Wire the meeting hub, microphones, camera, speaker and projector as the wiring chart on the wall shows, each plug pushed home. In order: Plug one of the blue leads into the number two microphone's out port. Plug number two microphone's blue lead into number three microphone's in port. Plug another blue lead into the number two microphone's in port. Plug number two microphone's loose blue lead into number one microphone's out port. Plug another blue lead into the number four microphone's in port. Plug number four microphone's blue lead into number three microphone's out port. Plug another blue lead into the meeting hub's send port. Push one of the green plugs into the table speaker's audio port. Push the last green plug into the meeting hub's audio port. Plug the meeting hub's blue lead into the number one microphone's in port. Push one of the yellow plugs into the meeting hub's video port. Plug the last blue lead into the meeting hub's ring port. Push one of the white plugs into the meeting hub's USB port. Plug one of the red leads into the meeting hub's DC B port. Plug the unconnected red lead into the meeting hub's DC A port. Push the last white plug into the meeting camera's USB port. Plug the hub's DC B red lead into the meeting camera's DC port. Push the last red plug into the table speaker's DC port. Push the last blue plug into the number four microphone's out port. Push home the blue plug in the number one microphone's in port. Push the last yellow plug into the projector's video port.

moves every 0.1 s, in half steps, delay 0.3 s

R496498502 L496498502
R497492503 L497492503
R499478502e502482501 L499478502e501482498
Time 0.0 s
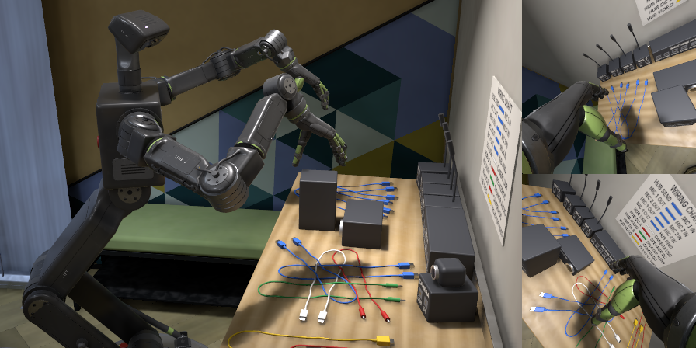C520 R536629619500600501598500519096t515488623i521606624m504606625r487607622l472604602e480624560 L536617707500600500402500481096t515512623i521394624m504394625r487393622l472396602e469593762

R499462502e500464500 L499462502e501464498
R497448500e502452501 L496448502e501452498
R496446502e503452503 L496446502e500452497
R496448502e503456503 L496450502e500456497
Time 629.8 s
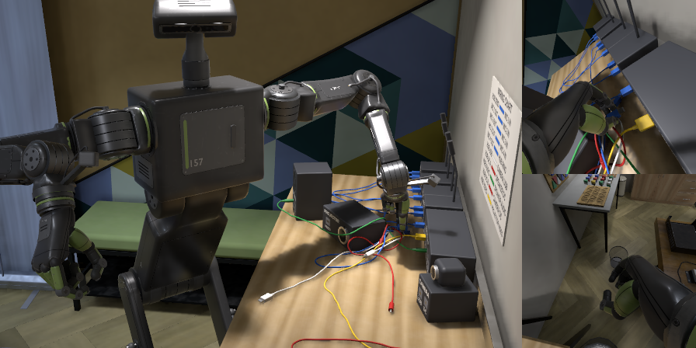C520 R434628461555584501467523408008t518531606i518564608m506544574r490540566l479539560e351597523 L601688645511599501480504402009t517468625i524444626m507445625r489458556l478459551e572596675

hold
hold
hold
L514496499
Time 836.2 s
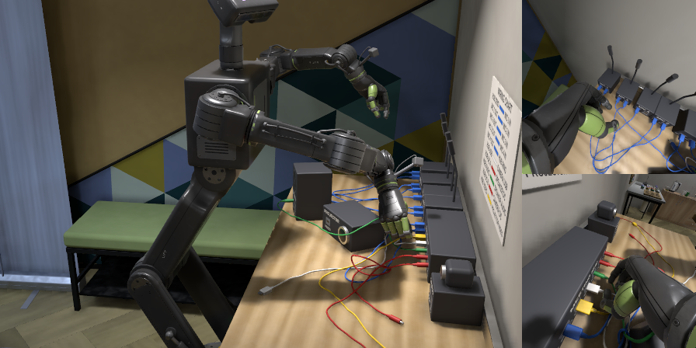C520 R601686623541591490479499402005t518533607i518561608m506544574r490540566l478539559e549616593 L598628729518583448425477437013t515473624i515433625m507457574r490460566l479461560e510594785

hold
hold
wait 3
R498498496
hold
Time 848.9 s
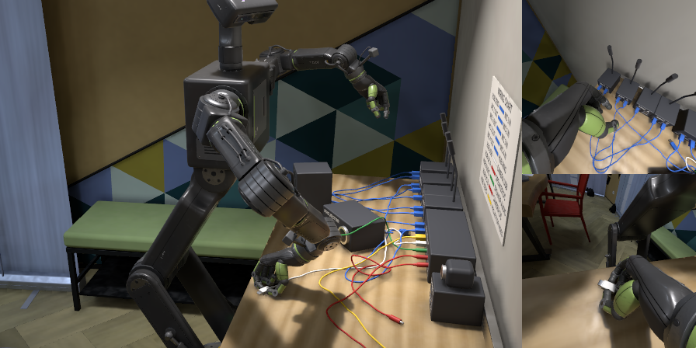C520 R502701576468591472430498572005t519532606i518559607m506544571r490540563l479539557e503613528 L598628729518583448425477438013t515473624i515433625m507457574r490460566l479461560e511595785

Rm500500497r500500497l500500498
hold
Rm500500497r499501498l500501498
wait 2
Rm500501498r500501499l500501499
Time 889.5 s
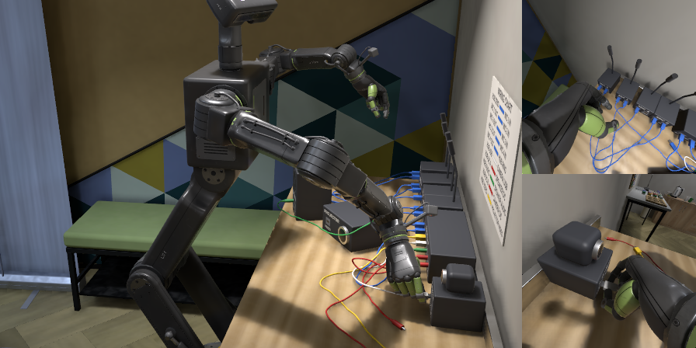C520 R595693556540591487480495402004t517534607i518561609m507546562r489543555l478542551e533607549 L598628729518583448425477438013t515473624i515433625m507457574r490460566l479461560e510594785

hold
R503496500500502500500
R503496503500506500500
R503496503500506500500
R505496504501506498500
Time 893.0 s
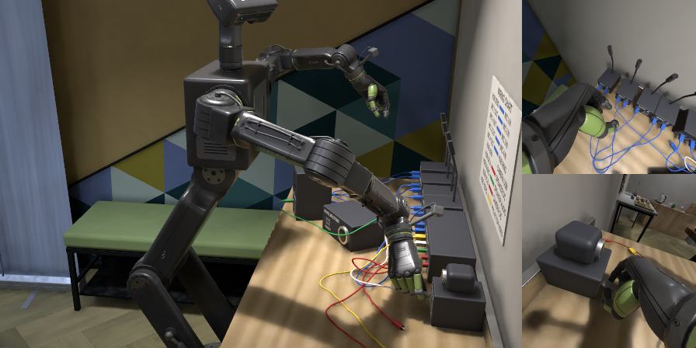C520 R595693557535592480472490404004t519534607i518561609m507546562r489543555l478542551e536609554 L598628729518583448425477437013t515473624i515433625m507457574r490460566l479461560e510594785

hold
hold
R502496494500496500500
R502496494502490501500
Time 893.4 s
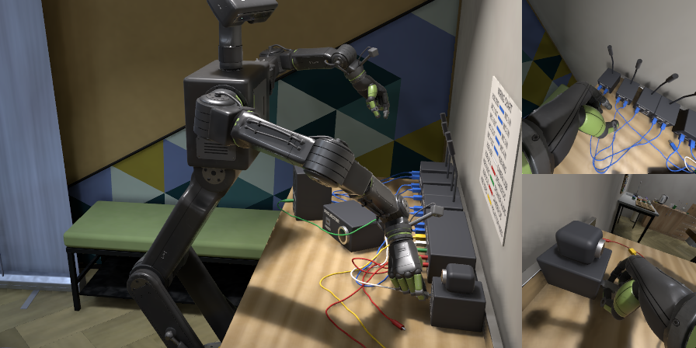C520 R595693557535592481474490404004t519534607i518561609m507546562r489543555l478542551e536608554 L598628729518583448425477437013t515473624i515433625m507457574r490460566l479461560e510594785

R504496493502488501500
R504494493499490502500
R502494494500494500500
hold
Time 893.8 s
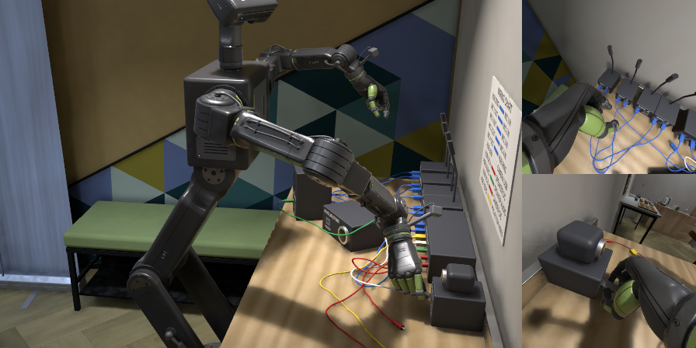C520 R595693557535592482477490403004t519534607i518561609m507546562r489543555l478542551e535608553 L598628729518583448425477437013t515473624i515433625m507457574r490460566l479461560e510594785

hold
hold
R504496495497500500500
R504496495494500500500
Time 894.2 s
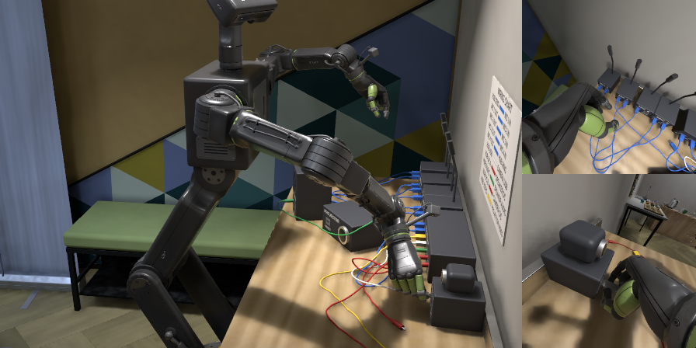C520 R595693557535592484482490402004t519534607i518561609m507546562r489543555l478542551e535607551 L598628729518583448425477438013t515473624i515433625m507457574r490460566l479461560e510594785

R505498494492500501500
R505498494492500501500
hold
Rt504527480
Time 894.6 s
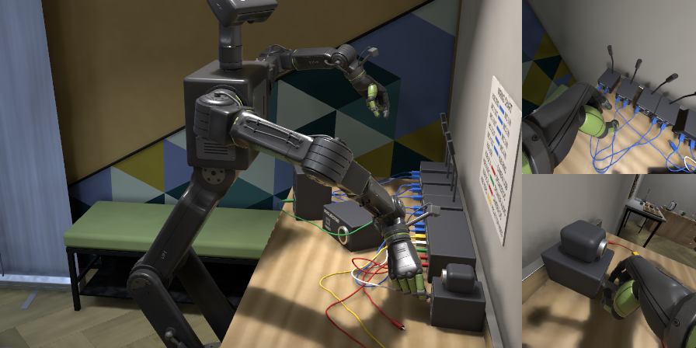C520 R595693557535592482483488402004t519534607i518561609m507546562r489543555l478542551e535607552 L598628729518583448425477438013t515473624i515433625m507457574r490460566l479461560e510594785

hold
hold
hold
hold
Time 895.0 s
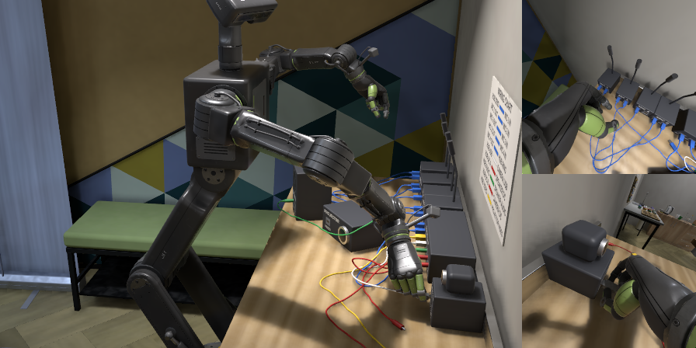C520 R595693556534592480482485403004t519534606i518561609m507546562r489543555l478542551e536608553 L598628729518583448425477438013t515473624i515433625m507457574r490460566l479461560e510594785

R507496498504500498500
R508494499510500498500
R508494499514500496500
R508494499514498496500
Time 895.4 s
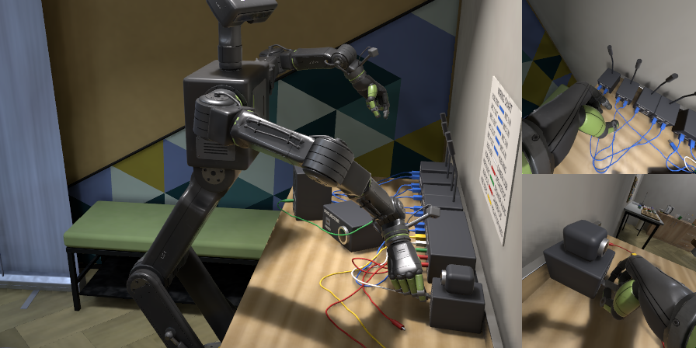C520 R595693556534592480482485403004t519534606i518561609m507546562r489543555l478542551e536608553 L598628729518583448425477438013t515473624i515433625m507457574r490460566l479461560e510594785

R508494499510498498500
hold
hold
R508496499497502500500
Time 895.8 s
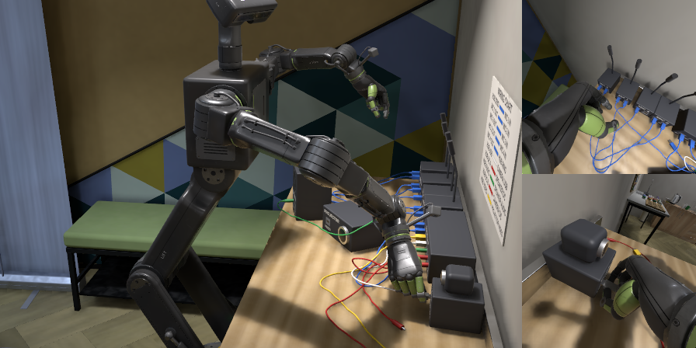C520 R595693556536593488482494402004t519534607i518561609m507546562r489543555l478542551e534607550 L598628729518583448425477438013t515473624i515433625m507457574r490460566l479461560e510594785

R508496499494502500500
R511496499494502500500
R511496499496502499500
R511496499496502499500
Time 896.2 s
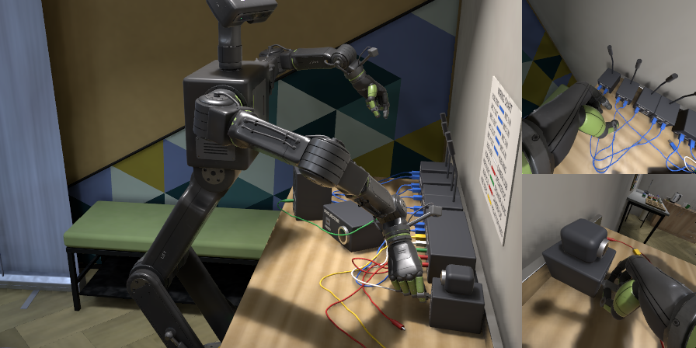C520 R595693556535593487481494402004t519534607i518561609m507546562r489543555l478542551e534607550 L598628729518583448425477437013t515473624i515433625m507457574r490460566l479461560e510594785

hold
hold
R513496498t504529479i509469472
R514496496501502498500t504530477i509468470
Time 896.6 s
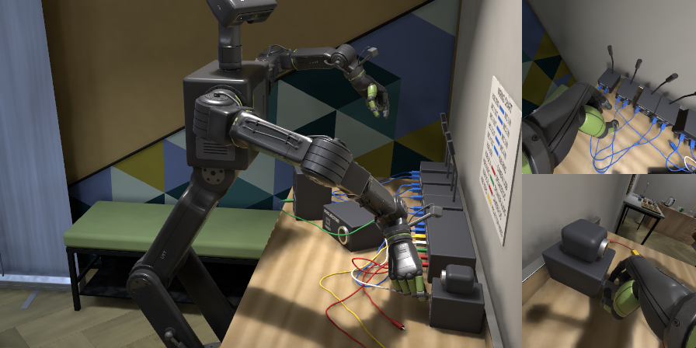C520 R595693556534593483479490403004t519534607i518561609m507546562r489543555l478542551e535608552 L598628729518583448425477438013t515473624i515433625m507457574r490460566l479461560e510594785

R515494497
R513494498498502499500
R510494498498502499500
hold
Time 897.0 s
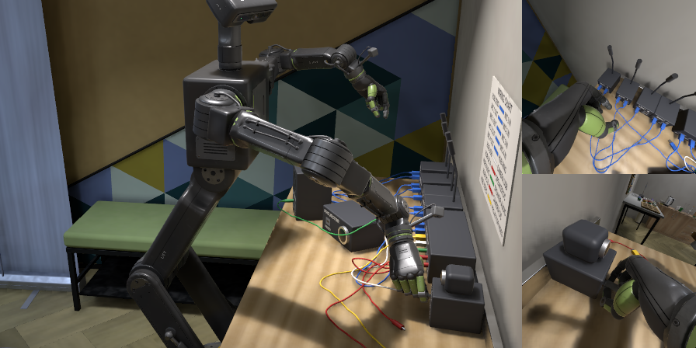C520 R596693556534593484478491403004t520535607i518561608m507546562r489543555l478542551e535608552 L598628729518583448425477438013t515473624i515433625m507457574r490460566l479461560e510594785

hold
R507492498
R510494498501502498500
R511494496
R514494496500502497500
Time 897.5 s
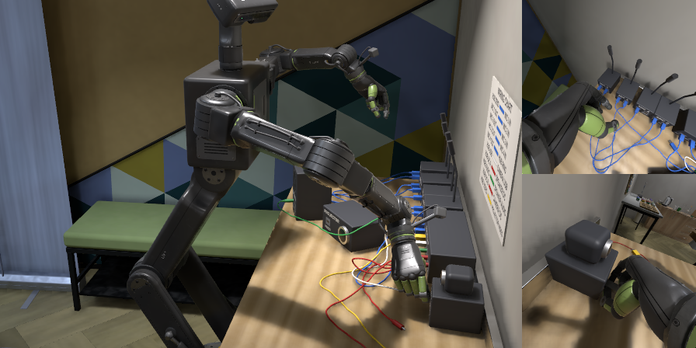C520 R596693556534593483477490403003t520535607i518562608m507546562r489543555l478542551e536608553 L598628729518583448425477437013t515473624i515433625m507457574r490460566l479461560e510594785

R512494495498502499500
hold
hold
R504496498501504498500t501516490i504480488
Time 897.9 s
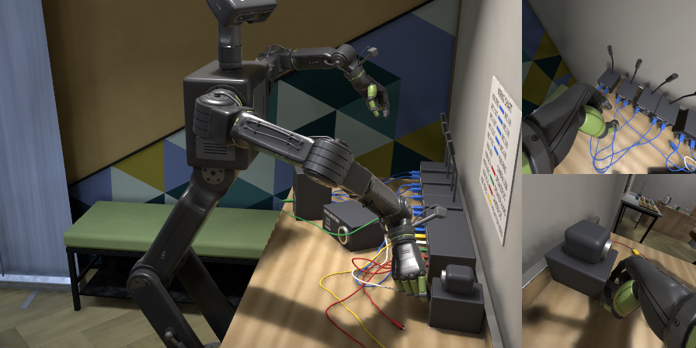C520 R597693556534593483476491403003t519535606i518562607m507546562r489543555l478542551e536609554 L598628729518583448425477438013t515473624i515433625m507457574r490460566l479461560e510594785

R499498502501506498500t500499500i500499500
R499498502t500498500i500502500
R499498502500502500500t500496501i499504500
Rt500496501
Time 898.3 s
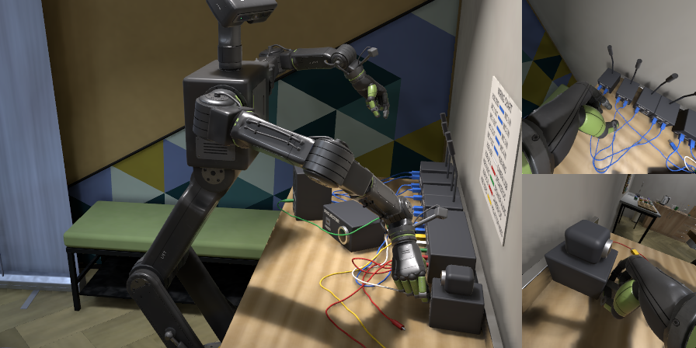C520 R596693556533593482475490404003t519536606i518562608m507546562r489543555l478542551e536609554 L598628729518583448425477438013t515473624i515433625m507457574r490460566l479461560e510594785

R496498499t500497500
R487498499503500497500
R480498501505500494500
R476498500507500492500t500499500i500499500m500499502r500499501l500499501
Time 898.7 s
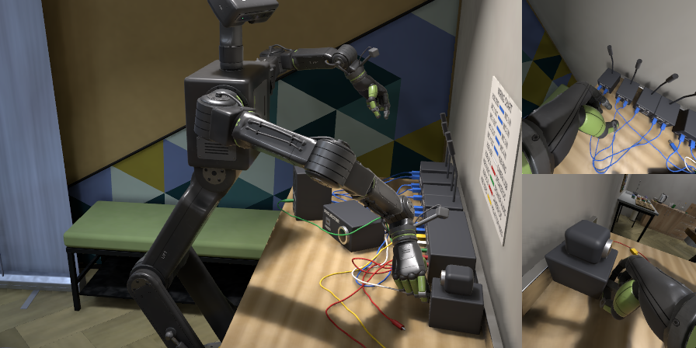C520 R597693556533592481473490404009t519532607i517566608m507546562r489543555l478542551e537609554 L598629729518583448425477437013t515473624i515433625m507457574r490460566l479461560e510594785

R476498500507498492500t499498500m500498506r501497503l500499503
R479500500505498494500m500498507r500499505l501499504
R482500500505500494500t499499500m500499507r500499504l501498506
R489498501m500500506r500499507l501499503
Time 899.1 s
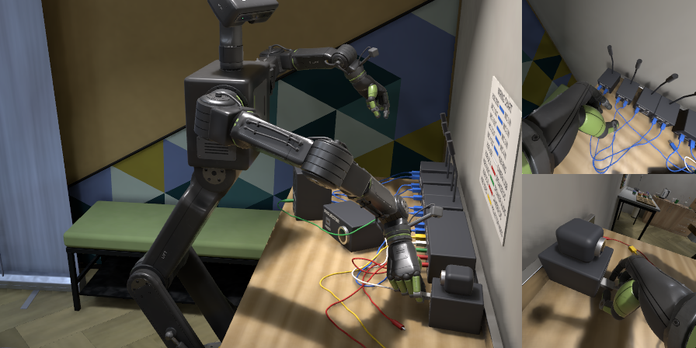C520 R594693557536592484472494404010t519530607i517566608m507545563r489543555l477542551e534608551 L598628729518583448425477438013t515473624i515433625m507457574r490460566l479461560e510594785

R494498500501500498500t499500500r500499505l500500502
Rr500500504l500500502
Rm499500501r500500502
hold
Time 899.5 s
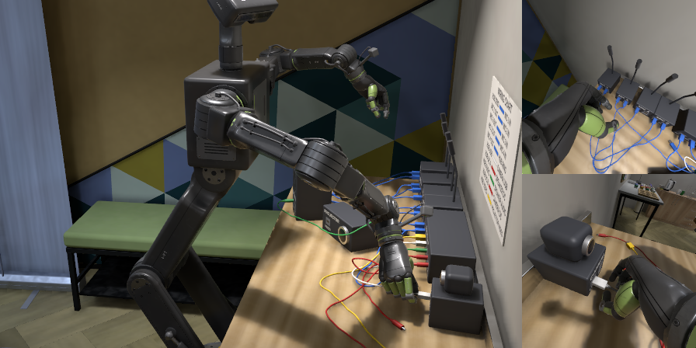C520 R590693557540591487473498404010t518529607i517565608m507543571r490541561l478540556e531608548 L598628729518583448425477438013t515473624i515433625m507457574r490460566l479461560e510594785

Rm500500501
hold
Rl501499501
Rt500505500i500495500
R501498498
Ri501495500
R502496501i501495500
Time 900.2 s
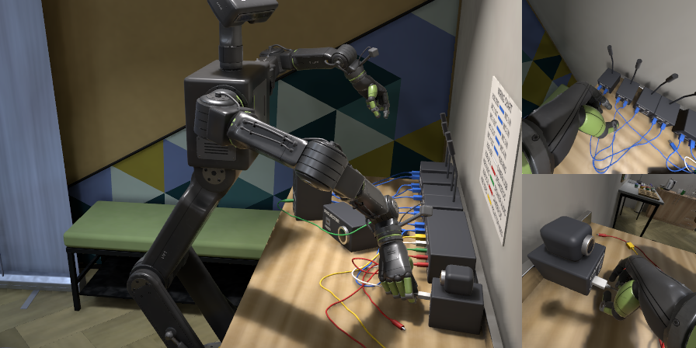C520 R590693557540591487473499404010t517529607i517565608m506543574r490540566l478540559e531608548 L598628729518583448425477438013t515473624i515433625m507457574r490460566l479461560e510594785

Ri501495500
Rt501502500i500499500
Rt501503500i500500499
Rt501503500
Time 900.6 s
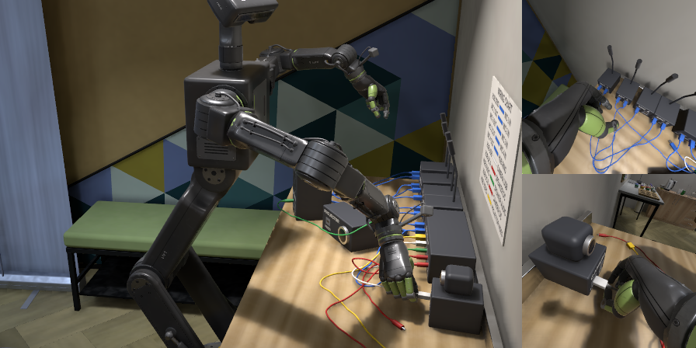C520 R591693557540591487473499404003t517534607i518560608m507543574r490540566l479539559e532608548 L598628729518583448425477438013t515473624i515433625m507457574r490460566l479461560e510594785

Rt501503500
Rt501503500
hold
hold
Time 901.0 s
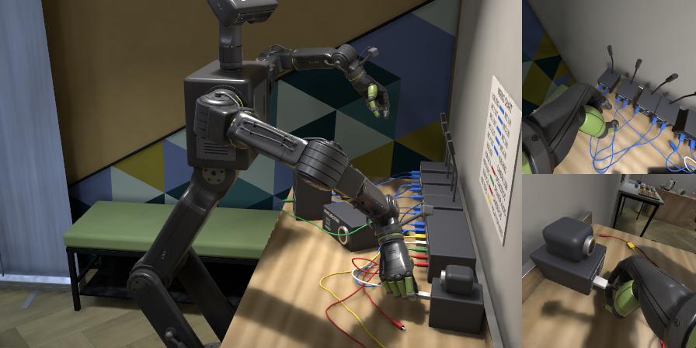C520 R591693558540591487473499404001t517536607i518560608m507543574r490540566l479539559e532608548 L598628729518583448425477438013t515473624i515433625m507457574r490460566l479461560e510594785

R503498497500504500500t501499499i500497499
R507498498500508500500t501504496i501493496m500500498r500501498l500500498
R510496495500510500500t502509494i502489494m500500497r500500497
R511496496500508500500t503511494i502488493m500500497l501500497
R510496498500506497500m500500497r500500497l501501497
R510496498500502497500m500500497r500500497
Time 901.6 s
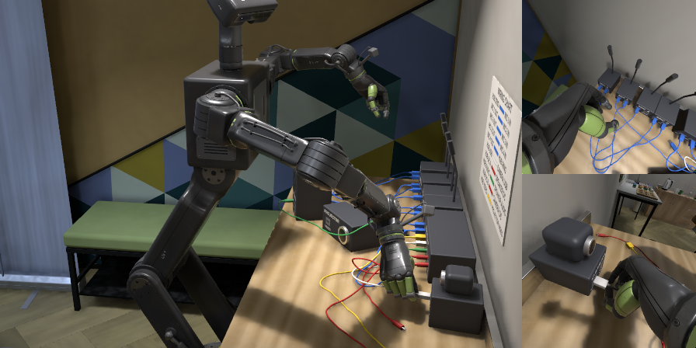C520 R591693557540591486470498405000t516537606i518560608m507543574r490540566l479539559e532608549 L598628729518583448425477438013t515473624i515433625m507457574r490460566l479461560e510594785

Rm500500497r500500497l501501498
Rm500500497r500500497l500500498
hold
Rm500500497r500501497l500500498
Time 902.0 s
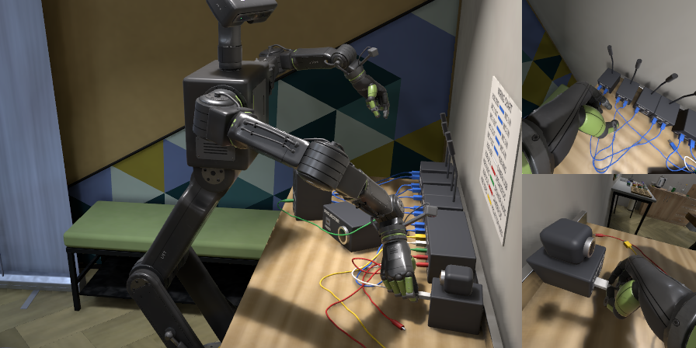C520 R591693557539591484466498406000t515538604i518559608m507544570r490540562l479540555e533609550 L598628729518583448425477438013t515473624i515433625m507457574r490460566l479461560e510594785

Rt505511494i503486492m500500497l500501498
R511494496500504500500t505514492i504483490
R515494497500510500500t505515491i504483489m500501498r500501499
R518494497501512498500l500501499
R521494497501510498500i504482489r499501499
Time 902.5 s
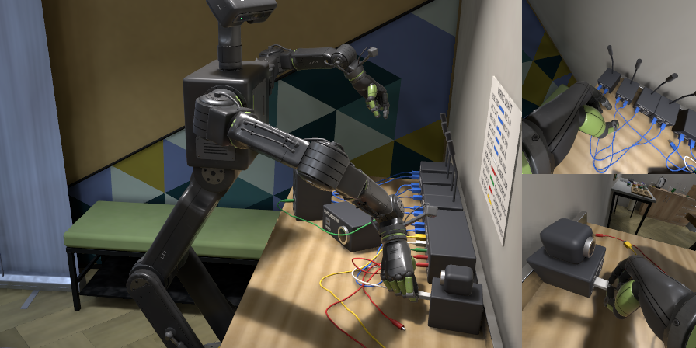C520 R591693557539591484466498406000t515538604i518559608m507544565r490541557l479541552e533609550 L598628729518583448425477438013t515473624i515433625m507457574r490460566l479461560e510594785

hold
R520494499500500497500
hold
hold
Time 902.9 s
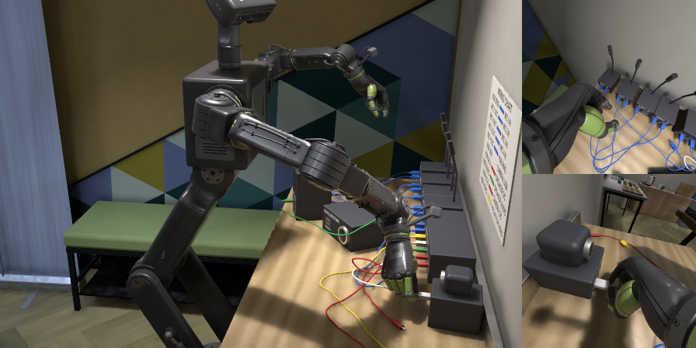C520 R591693557536591481458498409000t513539604i518560608m507545563r490542556l478542551e535610552 L597628729519583448425477438013t515473624i515433625m507457574r490460566l479461560e510594785

hold
hold
hold
hold
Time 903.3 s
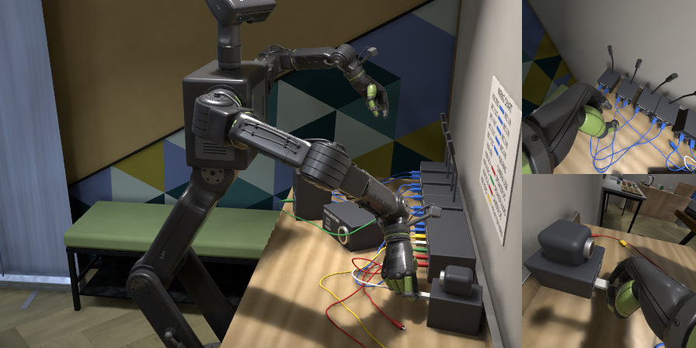C520 R591693557537591480457498410000t513539604i518560608m507545563r490542556l478542551e535610552 L597628729519583448425477438013t515473624i515433625m507457574r490460566l479461560e510594785

hold
hold
hold
hold
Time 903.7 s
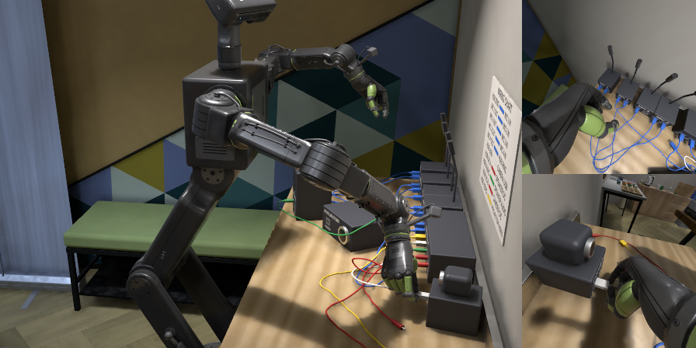C520 R591693557537591480457498410000t513539604i518560608m507545563r490542556l478542551e535610553 L597628729519583448425477438013t515473624i515433625m507457574r490460566l479461560e510594785

hold
R519496493501488498500
R519496493501478498500
R518496492501474498500
R518496494503476497500
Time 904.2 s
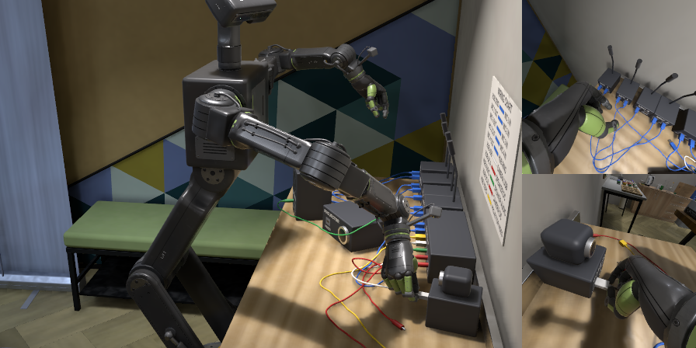C520 R591693557537591480457498410000t513539604i518560608m507545563r490542556l478542551e535610553 L597628729519583448425477438013t515473624i515433625m507457574r490460566l479461560e510594785

R518496494501484498500
hold
hold
R511496499500502497500t506515492r500501500
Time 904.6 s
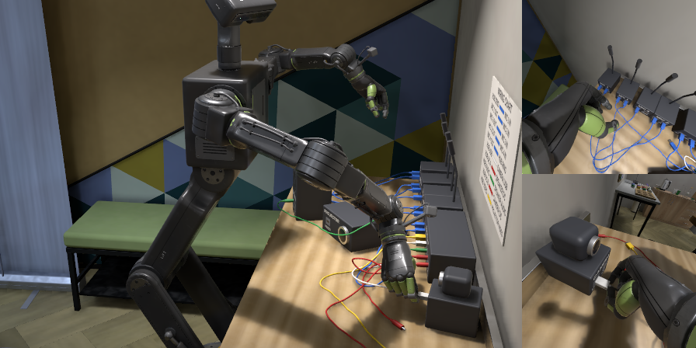C520 R592693556540591487473498404000t514538604i518560608m507545563r490542556l478542551e532608548 L597628729519583448425477438013t515473624i515433625m507457574r490460566l479461560e510594785

R506498500500506497500t505510495i503486491m500500502r500500501l500499501
R502498501501508498500t504501500i501495497m500500506r500499504l501499503
R496498502503508500500t504494502i500502499m500501508r500498508l501497506
R492498503503508500500t504493503i500503500m500500506r500499505l501498507
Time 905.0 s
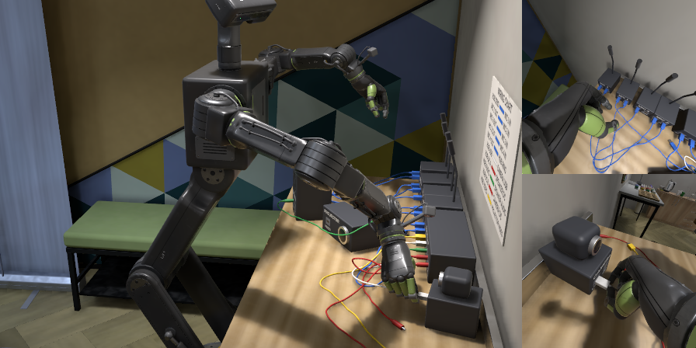C520 R591693556540591486472498404000t514538604i518560609m507545563r490542556l478542551e532608549 L597628729519583448425477438013t515473624i515433625m507457574r490460566l479461560e510594785

R489498501500506500500t504493503i500503500
Rt503494502m499500502r500500502
R493500499t501498501m499499503l500500501
Rt499501500r500500502l500500501
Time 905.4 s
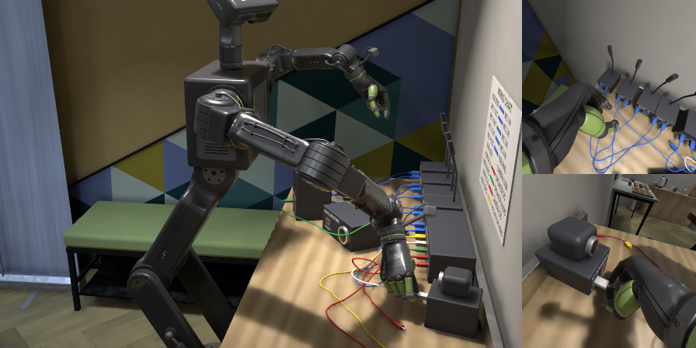C520 R591693557540591485466499406004t516534605i518561608m507545571r490540563l479539557e532609549 L598628729518583448425477437013t515473624i515433625m507457574r490460566l479461560e510594785

Rr500500502
Rt499501499
hold
hold
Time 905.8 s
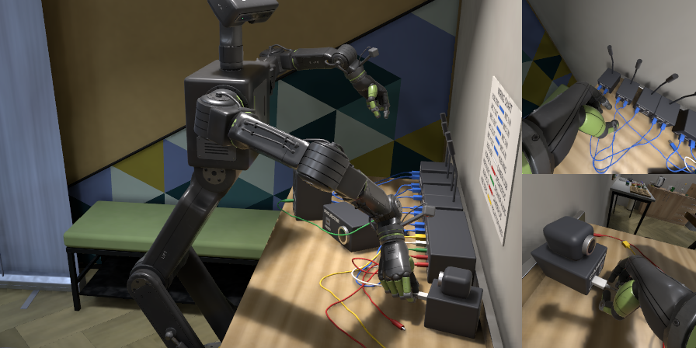C520 R590693557539591484465498406008t518530607i518563608m506544574r490540565l478539559e532609549 L598628729518583448425477437013t515473624i515433625m507457574r490460566l479461560e510594785

R498480499t499489501i498512500e503484500
R497460497500502497500t497482507i497522510
R493448486494506482500t498477515i497531517
R490452478489508470500t499471515i499529513
R490462475489508467500t501473509
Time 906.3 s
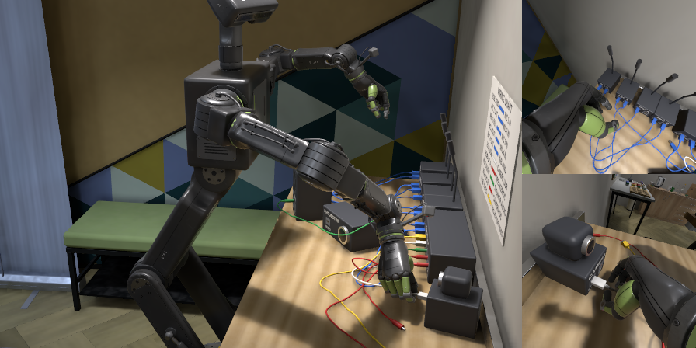C520 R590692557539591484465498406010t517529607i518565608m506543574r490540566l478539560e532607549 L598628729518583448425477438013t515473624i515433625m507457574r490460566l479461560e510594785

R491476479492506472500i501509499
R495488488495504485500t499492499
hold
Ri500501500
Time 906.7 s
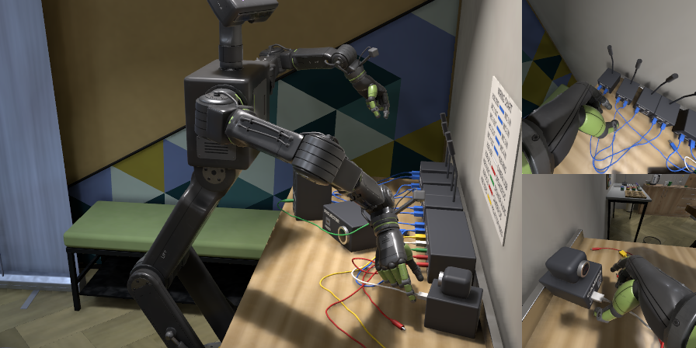C520 R589682553553581476460500408062t516495624i515602624m506543574r490540566l478539560e529603544 L598628729518583448425477438013t515473624i515433625m507457574r490460566l479461560e510594785

hold
hold
hold
hold
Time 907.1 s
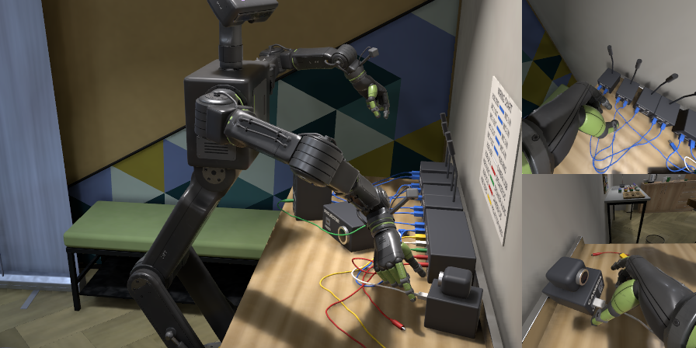C520 R589681552558577473459500409072t515487623i515606623m506543574r490540566l478539560e528603544 L598628729518583448425477437013t515473624i515433625m507457574r490460566l479461560e510594785

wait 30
R511506494
R526512488
R534516485
R538516483500500497500
R534516485
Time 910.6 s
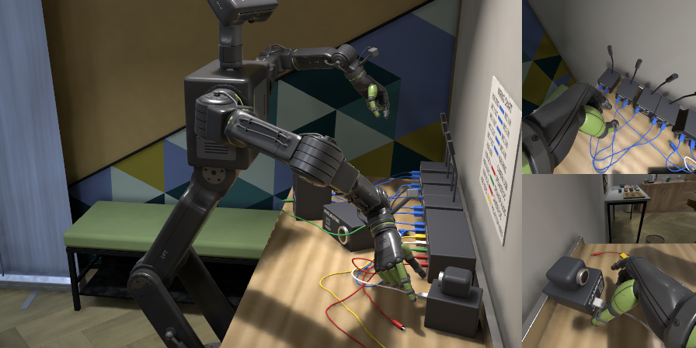C520 R590681551558577473459500409072t515487623i515606624m506543574r490540566l478539560e529604544 L598628729518583448425477438013t515473624i515433625m507457574r490460566l479461560e510594785

R527512487
R514506493
Rt502503501
Ri500496502
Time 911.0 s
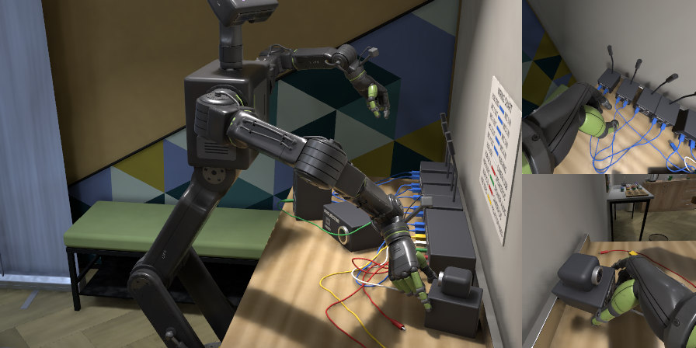C520 R598685548559576473459500409073t515487623i515606623m506543574r490540566l478539560e531607547 L598628729518583448425477437013t515473624i515433625m507457574r490460566l479461560e510594785

Rt503504502
R503500497t503504502i500495502
Ri500493502
Rt504507503i500492503
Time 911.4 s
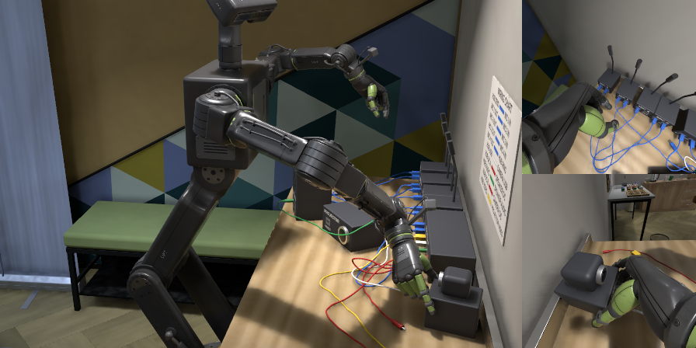C520 R599686548559576473459500409075t513486622i515609622m506543574r490540566l478539560e532608548 L598628729518583448425477438013t515473624i515433625m507457574r490460566l479461560e510594785

Rt504507503
Ri500493502
Rt503509503i500491503
Rt501512504i500487504m501500498r500500498l501500499
Rt501518505i500483505m501500497r500500497l501500497
Rt501521505i500480505
Rt503522505m500500497r500500497l501500497
